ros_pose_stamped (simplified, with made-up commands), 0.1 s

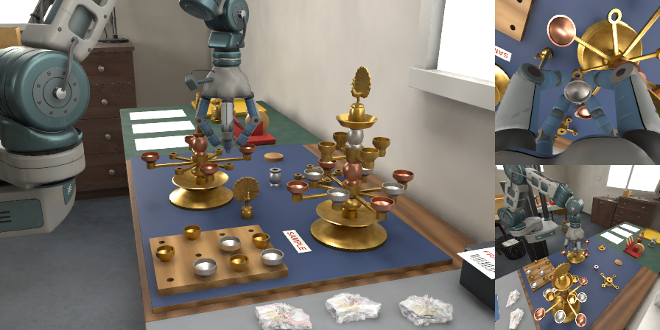R 499 109 168, 0 0 -100, 26 96 0, 35, tips 0 -27 157, 27 0 157, 0 28 157, -27 0 157. Base. Camera 270 -872 460, 25 91 -33, 96 -27 0
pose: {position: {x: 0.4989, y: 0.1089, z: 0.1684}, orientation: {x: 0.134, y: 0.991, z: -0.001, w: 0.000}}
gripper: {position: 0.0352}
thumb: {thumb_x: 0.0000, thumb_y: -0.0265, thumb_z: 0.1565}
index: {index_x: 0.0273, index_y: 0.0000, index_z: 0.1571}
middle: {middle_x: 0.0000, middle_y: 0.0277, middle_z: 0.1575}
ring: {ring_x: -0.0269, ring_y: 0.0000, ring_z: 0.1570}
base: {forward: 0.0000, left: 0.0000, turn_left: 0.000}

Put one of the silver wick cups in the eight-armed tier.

pose: {position: {x: 0.4992, y: 0.1080, z: 0.1563}, orientation: {x: 0.134, y: 0.991, z: -0.001, w: 0.000}}
gripper: {position: 0.0204}
thumb: {thumb_x: 0.0000, thumb_y: -0.0208, thumb_z: 0.1546}
index: {index_x: 0.0168, index_y: 0.0000, index_z: 0.1531}
middle: {middle_x: 0.0000, middle_y: 0.0154, middle_z: 0.1526}
ring: {ring_x: -0.0156, ring_y: 0.0000, ring_z: 0.1523}
base: {forward: 0.0002, left: 0.0000, turn_left: 0.000}
